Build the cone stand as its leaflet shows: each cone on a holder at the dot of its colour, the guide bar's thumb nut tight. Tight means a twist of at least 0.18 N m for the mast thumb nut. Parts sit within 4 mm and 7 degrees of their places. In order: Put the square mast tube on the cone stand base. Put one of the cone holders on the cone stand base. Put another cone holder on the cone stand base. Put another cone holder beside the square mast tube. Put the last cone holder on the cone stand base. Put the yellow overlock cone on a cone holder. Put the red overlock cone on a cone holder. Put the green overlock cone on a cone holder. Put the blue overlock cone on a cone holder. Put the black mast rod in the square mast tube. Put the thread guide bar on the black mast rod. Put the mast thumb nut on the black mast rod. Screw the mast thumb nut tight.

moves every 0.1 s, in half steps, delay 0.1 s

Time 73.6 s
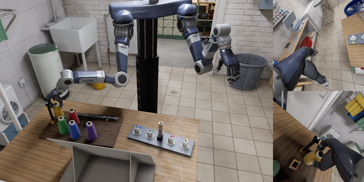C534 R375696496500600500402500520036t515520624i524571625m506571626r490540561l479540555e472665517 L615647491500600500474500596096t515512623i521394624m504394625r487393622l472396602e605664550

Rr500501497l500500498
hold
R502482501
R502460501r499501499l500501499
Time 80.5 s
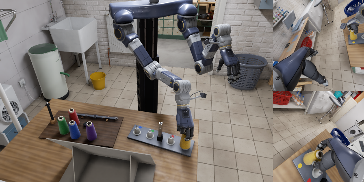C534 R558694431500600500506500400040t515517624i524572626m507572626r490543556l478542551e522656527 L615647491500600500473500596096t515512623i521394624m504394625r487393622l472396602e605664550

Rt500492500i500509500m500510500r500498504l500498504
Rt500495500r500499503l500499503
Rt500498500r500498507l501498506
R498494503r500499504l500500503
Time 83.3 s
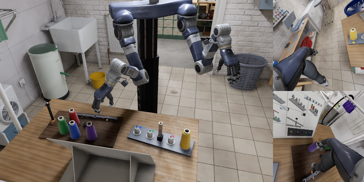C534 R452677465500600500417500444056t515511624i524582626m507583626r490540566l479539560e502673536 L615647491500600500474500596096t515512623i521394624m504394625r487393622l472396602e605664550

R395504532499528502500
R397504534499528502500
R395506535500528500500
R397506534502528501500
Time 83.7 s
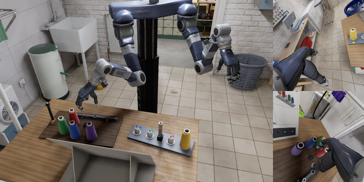C534 R429678472500600500407500463056t515511624i524582626m507583626r490540566l479539560e497672530 L615647491500600500474500596096t515512623i521394624m504394625r487393622l472396602e605664550

R397510534500528503500
R402514530499526502500
R422520525499520502500e475490480
R450524518499512502500e487496491
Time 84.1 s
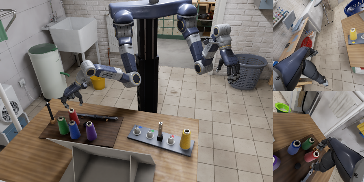C534 R407681479500600500402500482056t515511624i524582626m507583626r490540566l479539560e489669523 L615647491500600500474500596096t515512623i521394624m504394625r487393622l472396602e605664550

R477516511499506502500e493500500
hold
R502498501
hold
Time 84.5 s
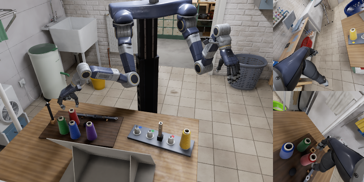C534 R402684481500600500401500486056t515511624i524582626m507583626r490540566l479539560e487668522 L615647491500600500473500596096t515512623i521394624m504394625r487393622l472396602e605664550

hold
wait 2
R503498502
hold
hold
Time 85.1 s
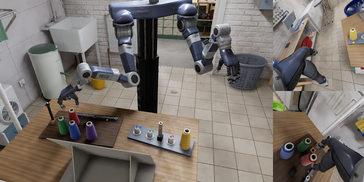C534 R402684481499600500401499486056t515511624i524582626m507583626r490540566l479539560e487669522 L615647491500600500474500596096t515512623i521394624m504394625r487393622l472396602e605664550

R500500503
hold
R500508503
R499522502501500498500
R499536502
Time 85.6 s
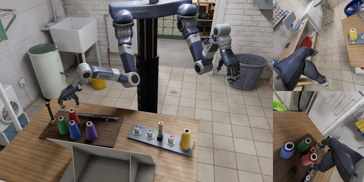C534 R403685481499600500401499486056t515511624i524582626m507583626r490540566l479539560e487669523 L615647491500600500474500596096t515512623i521394624m504394625r487393622l472396602e605664550

R500544503
R500542503t500505500i500495500m500495500
R500530503
R500518503t500505500i500495500m500494500
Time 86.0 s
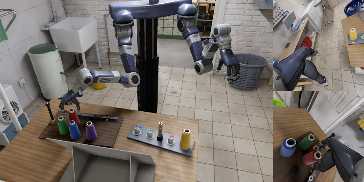C534 R402694481500600501401500486054t515512624i524581626m507582626r490540566l479539560e487672527 L615647491500600500474500596096t515512623i521394624m504394625r487393622l472396602e605664550

Rt500504500i500494500m500494500
Rt500504500i500494500m500494500
Rt500504500i500494500m500494500
Rt500504500i500494500m500494500
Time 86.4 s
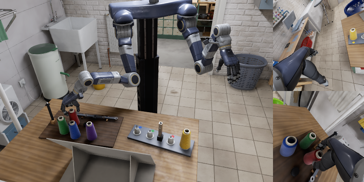C534 R402696481500600500401500486040t515518624i524573626m507574626r490540566l479539560e488672528 L615647491500600500474500596096t515512623i521394624m504394625r487393622l472396602e605664550

Rt500501500i500498500m500499500
Rt500507499i499497499m500498499r500500499l500500499
Rt501513498i499495499m499495498r500500497l501500497
Rt501516497i499493498m499493497
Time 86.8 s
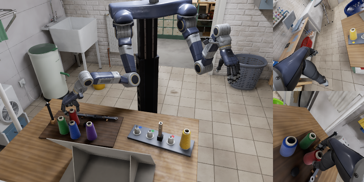C534 R402696481500600500401500486038t515519625i524571626m507571626r490540566l478539559e488672528 L615647491500600500473500596096t515512623i521394624m504394625r487393622l472396602e605664550

R502486501500498500500r500500497l501501497
R502464501t501515497i499490498m500492498r500500497l501500497
R518444496500492500500i499491498r500500497l501500498
R547434490500480500500r500500497l500500498
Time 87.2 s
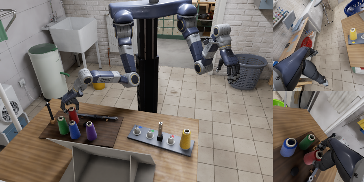C534 R403691480500600501401500485036t515520624i524570626m506571625r490540561l479539555e487671527 L615647491500600500473500596096t515512623i521394624m504394625r487393622l472396602e605664550

R575440482500470500500
R590456479500468500500r500501497l500500498
R598470474500468500500
R599474473498470499500t501516497l500501498
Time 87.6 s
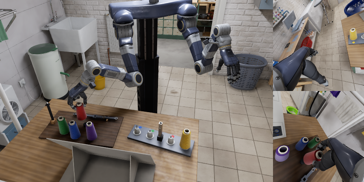C534 R419680476499600500407500464036t515520624i524570625m506570626r490540558l479539553e492671528 L615647491500600500473500596096t515512623i521394624m504394625r487393622l472396602e605664550

R599476473500470497500
R598476474501468498500r499501499e531498512
R599476473500468500500
R600474474500468500500r500501499l500501499
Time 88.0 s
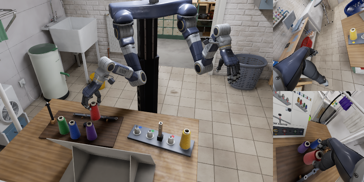C534 R441675469500600500418500443036t515520624i524570625m506570626r490541557l479540552e498672532 L615647491500600500473500596096t515512623i521394624m504394625r487393622l472396602e605664550

R598474474501468498500
R598476474500470497500
R598476474500470497500r499502499l500501500
R598474474500468500500
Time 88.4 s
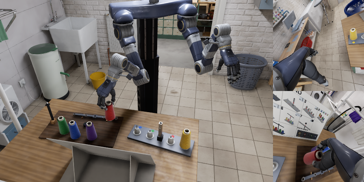C534 R463670462500600500433500425036t515520624i524570625m506570626r490542556l478541551e503672534 L615647491500600500473500596096t515512623i521394624m504394625r487393622l472396602e605664550

R598474474500468500500
R598476474500468500500
R598476474498470499500
R599474473500470497500
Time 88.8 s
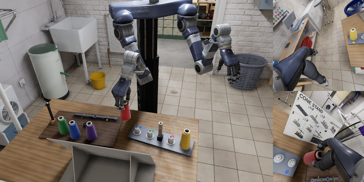C534 R484665456499600500453500412036t515520624i524570625m506570626r489543556l478542551e508669533 L615647491500600500473500596096t515512623i521394624m504394625r487393622l472396602e605664550

R597474472501468498500e533472485
R596476473500468500500e534472487
R598476474498470499500
R598474474498468499500
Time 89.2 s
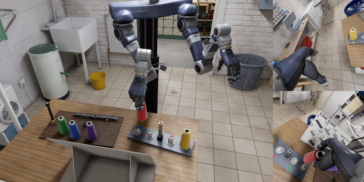C534 R506660449500600501475501403036t515520624i524570625m506570626r489543556l478542551e515663530 L615647491500600500473500596096t515512623i521394624m504394625r487393622l472396602e605664550

R598478474498468499500
R598486474498470499500
R595502475500470500500
R588526477500468500500
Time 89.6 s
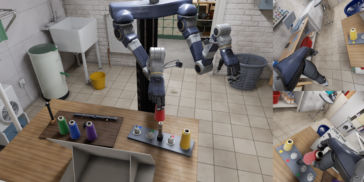C534 R528657443499600500499500400036t515520624i524570625m506570626r489543556l478542551e520657527 L615647491500600500473500596096t515512623i521394624m504394625r487393622l472396602e605664550

R567556482500472497500
R537582490500480497500
R512586497498490499500
R499572502
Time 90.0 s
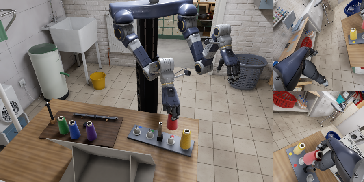C534 R541670439499600501517501401036t515520624i524570625m506570626r489543556l478542551e520658528 L615647491500600500473500596096t515512623i521394624m504394625r487393622l472396602e605664550

R498546503
R496518502
R496502502
hold
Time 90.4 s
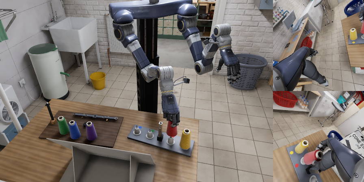C534 R541678439500600500517500401036t515520624i524570625m506570626r489543556l478542551e517663531 L615647491500600500474500596096t515512623i521394624m504394625r487393622l472396602e605664550

hold
R499498502
R499500502
R498512503
R495526504e499508509
R495532504e497510510
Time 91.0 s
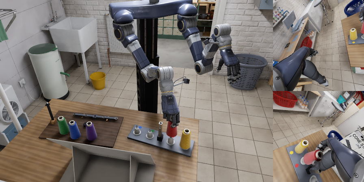C534 R541680439500600500517500401036t515520624i524570625m506570626r489543556l478542551e517663532 L615647491500600500474500596096t515512623i521394624m504394625r487393622l472396602e605664550

R496534502e494510508
R499536502
R498534503
R498526503
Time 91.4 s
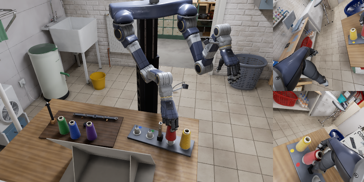C534 R540688439500600500517501401036t515520624i524570625m506570626r489543556l478542551e516666534 L615647491500600500474500596096t515512623i521394624m504394625r487393622l472396602e605664550

R499518502
R499514502
R499512502t500512498i499494499m500494498
R499506502500498500500t500504500i500498500m500498500
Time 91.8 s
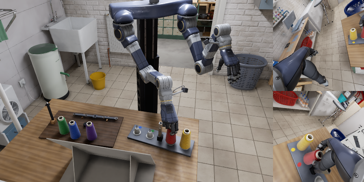C534 R540693439500600500517500401036t515520624i524570625m506570626r489543556l478542551e514667535 L615647491500600500474500596096t515512623i521394624m504394625r487393622l472396602e605664550

Rt500499500i500501500m500501500
Rt500498500i500502500m500502500
Rt500497500i500503500m500503500
Rt500496500i500504500m500504500
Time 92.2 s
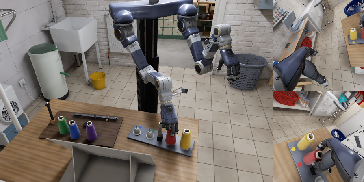C534 R540694439500600500518501402039t515518625i524572626m506572626r489543556l478542551e514667535 L615647491500600500473500596096t515512623i521394624m504394625r487393622l472396602e605664550

Rt500493500i500510500m500510500r500498504l501498503
Rt500495500r500499503l500499503
Rr500498507l500499504
Rr500500504l500499502
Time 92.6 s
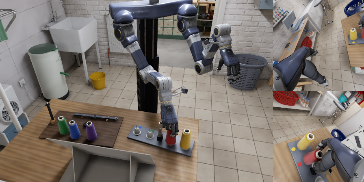C534 R540694439500600501518501402055t515512625i524581626m506581626r490542559l478541553e514667535 L615647491500600500474500596096t515512623i521394624m504394625r487393622l472396602e605664550

Rr500500504l501498504
R496498502r500500502
Rr500500502l501499503
Rr500500502
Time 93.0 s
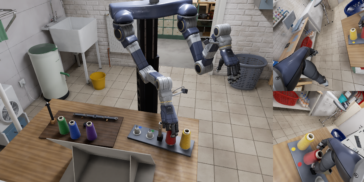C534 R540694439500600500518501402057t515511625i524583626m506583626r490541564l478539557e514667535 L615647491500600500473500596096t515512623i521394624m504394625r487393622l472396602e605664550

Rl500500502
Rr500499501
Rt500501500
R498486503
R498462503
R492436501498502499500
